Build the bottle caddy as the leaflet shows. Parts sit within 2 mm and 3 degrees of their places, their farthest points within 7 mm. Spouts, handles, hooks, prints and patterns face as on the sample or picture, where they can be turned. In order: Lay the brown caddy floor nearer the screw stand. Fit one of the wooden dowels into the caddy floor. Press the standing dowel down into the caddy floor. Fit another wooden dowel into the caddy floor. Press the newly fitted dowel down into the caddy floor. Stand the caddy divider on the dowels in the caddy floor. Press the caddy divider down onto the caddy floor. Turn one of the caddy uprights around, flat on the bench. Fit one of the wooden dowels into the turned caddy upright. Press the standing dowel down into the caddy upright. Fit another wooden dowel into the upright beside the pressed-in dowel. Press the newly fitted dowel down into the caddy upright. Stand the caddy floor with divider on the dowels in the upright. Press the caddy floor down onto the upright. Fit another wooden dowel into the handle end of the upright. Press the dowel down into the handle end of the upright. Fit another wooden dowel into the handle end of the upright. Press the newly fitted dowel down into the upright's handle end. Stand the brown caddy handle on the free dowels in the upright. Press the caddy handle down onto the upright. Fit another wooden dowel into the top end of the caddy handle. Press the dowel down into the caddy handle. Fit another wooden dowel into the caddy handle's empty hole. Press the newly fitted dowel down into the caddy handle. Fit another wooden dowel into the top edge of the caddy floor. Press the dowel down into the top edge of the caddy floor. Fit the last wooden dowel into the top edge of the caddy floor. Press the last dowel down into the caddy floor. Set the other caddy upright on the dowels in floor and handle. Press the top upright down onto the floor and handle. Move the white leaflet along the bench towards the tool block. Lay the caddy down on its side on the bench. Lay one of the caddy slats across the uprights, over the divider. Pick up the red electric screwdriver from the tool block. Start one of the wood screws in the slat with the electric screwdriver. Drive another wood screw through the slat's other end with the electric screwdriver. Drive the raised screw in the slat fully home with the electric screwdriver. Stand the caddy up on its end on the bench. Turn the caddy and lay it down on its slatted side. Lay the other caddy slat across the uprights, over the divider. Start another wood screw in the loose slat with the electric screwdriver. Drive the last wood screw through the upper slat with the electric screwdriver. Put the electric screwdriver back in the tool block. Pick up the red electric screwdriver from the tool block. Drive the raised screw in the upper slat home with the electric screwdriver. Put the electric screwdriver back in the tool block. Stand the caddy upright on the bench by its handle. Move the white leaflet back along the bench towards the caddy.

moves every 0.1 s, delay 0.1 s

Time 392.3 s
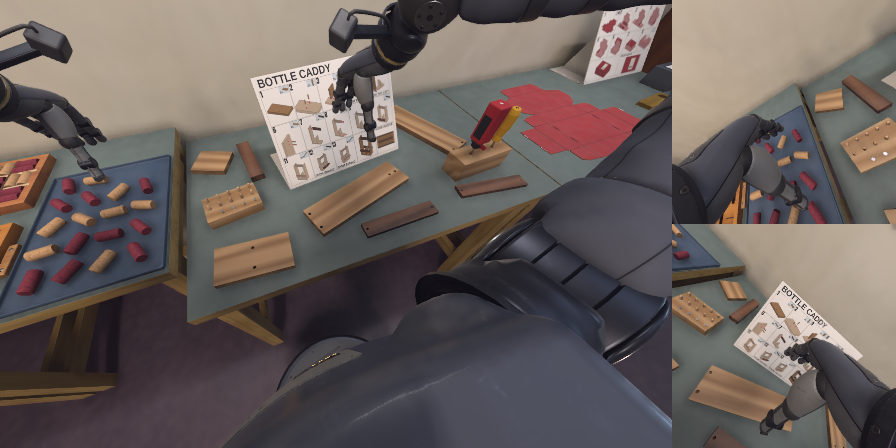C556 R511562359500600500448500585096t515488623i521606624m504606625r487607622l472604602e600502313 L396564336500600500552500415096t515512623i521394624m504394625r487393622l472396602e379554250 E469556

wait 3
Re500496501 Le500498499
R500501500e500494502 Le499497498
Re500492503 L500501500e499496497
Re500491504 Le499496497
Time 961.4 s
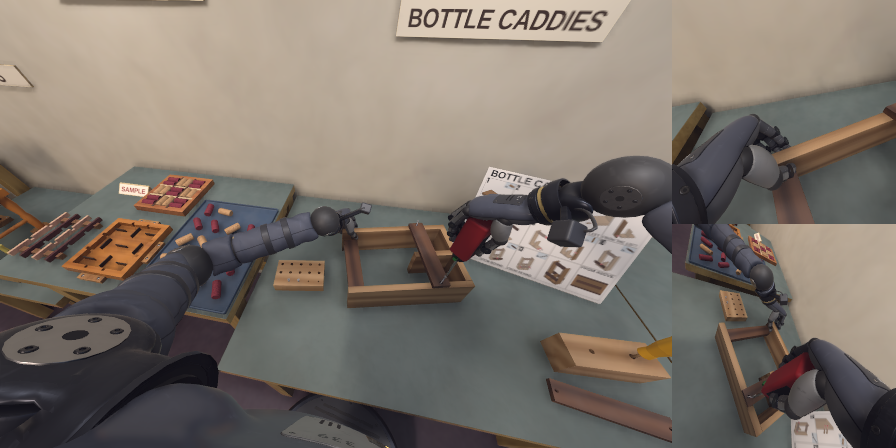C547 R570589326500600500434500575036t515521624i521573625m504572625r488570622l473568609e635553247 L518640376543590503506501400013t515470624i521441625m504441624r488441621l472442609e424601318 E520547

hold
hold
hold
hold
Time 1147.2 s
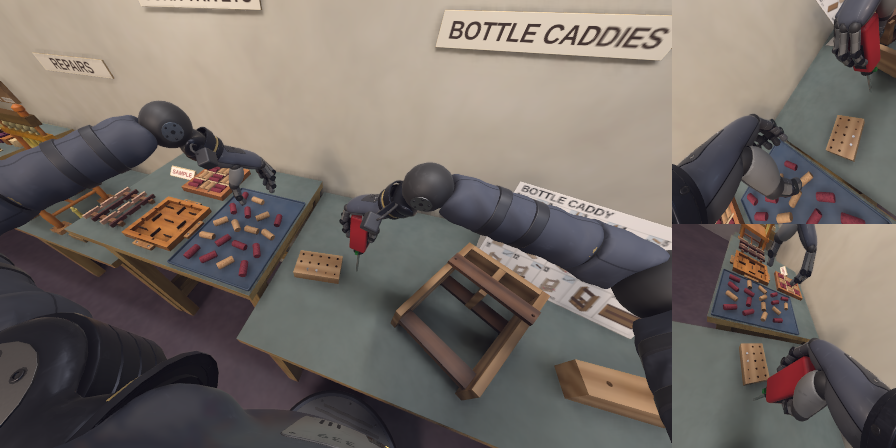C547 R509601340495600498432499573032t494522621i522566624m506572625r488576622l473568609e600563289 L453588364500600500425500433060t515491624i521416625m504415625r487415622l472413609e377550294 E520547

R454515514501493501500
R456516514501493501500
R462516512501493501500
R470516510500493501500
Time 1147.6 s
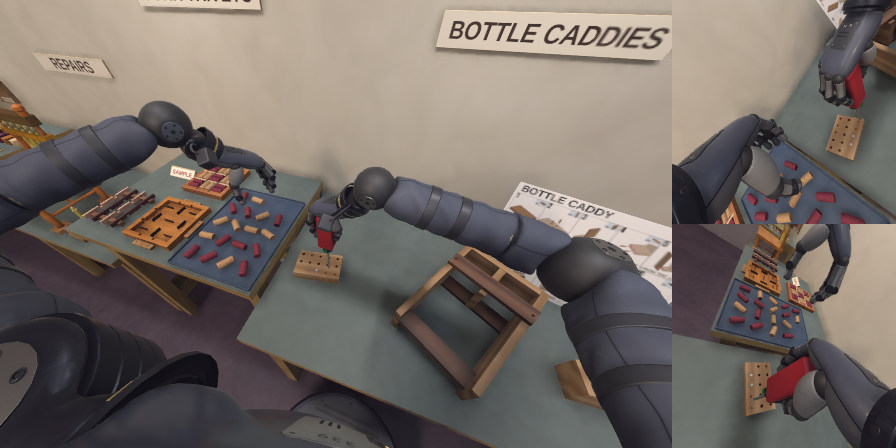C547 R490608345494600497425498566032t494522621i522566624m506572625r488576622l473568609e584568296 L453588364500600500425500433060t515491624i521416625m504415625r487415622l472413609e377550294 E520547

R481513507500495500500
R489508503501497501500
R496503501e497500501
hold
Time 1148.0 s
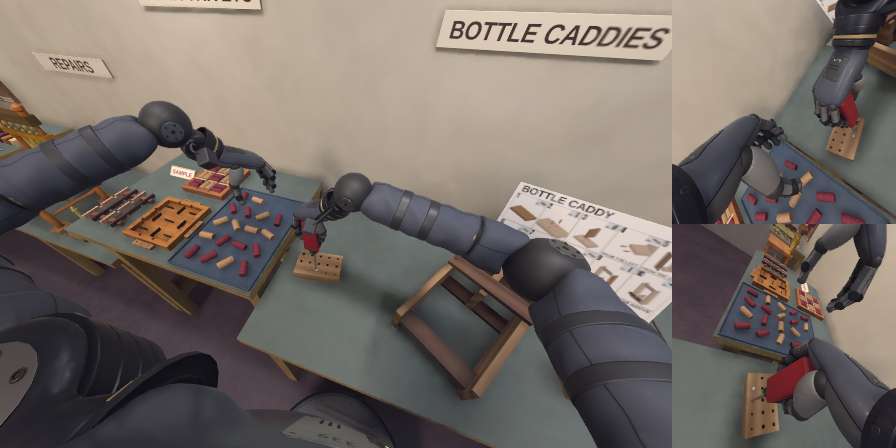C547 R484613348494600497421497561032t494522621i522566624m506572625r488576622l473568609e578570297 L453588364500600500425500433060t515491624i521416625m504415625r487415622l472413609e377550294 E520547

hold
hold
hold
R501502500501499500500
R501505500502499499500
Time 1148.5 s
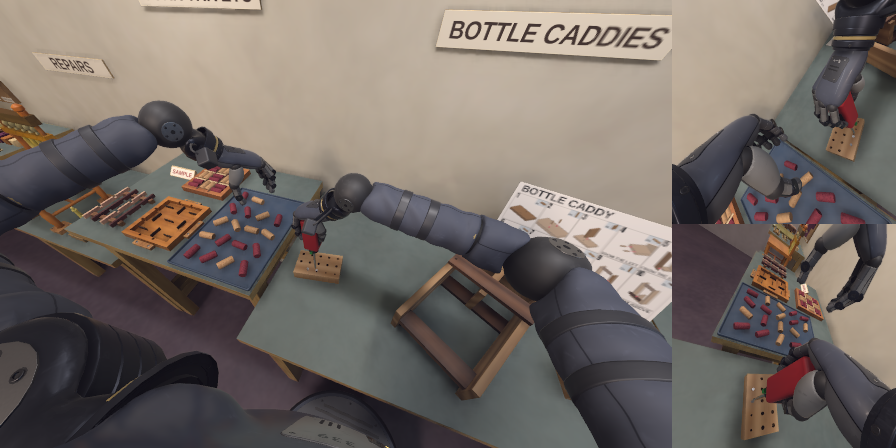C547 R484613348494600498421496561032t494522621i522566624m506572625r488576622l473568609e578570297 L453588364500600500425500433060t515491624i521416625m504415625r487415622l472413609e377550294 E520547

R501507500502500499500
R500507499502500500500
R500507500502500500500
R500505500
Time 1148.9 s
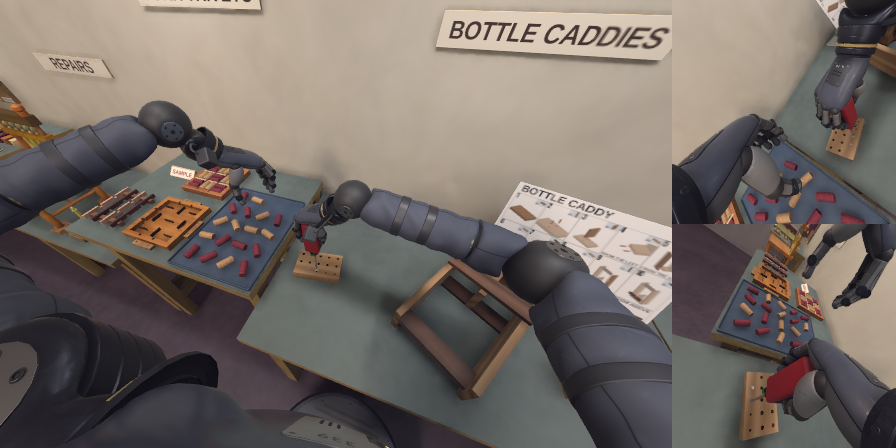C547 R484617348494600500421495561032t494522621i522566624m506572625r488576622l473568609e578572297 L453588364500600500425500433060t515491624i521416625m504415625r487415622l472413609e377550294 E520547

R501504500
R501504499t512532491i499484494m498487495r502495499
R501504499
R500505500
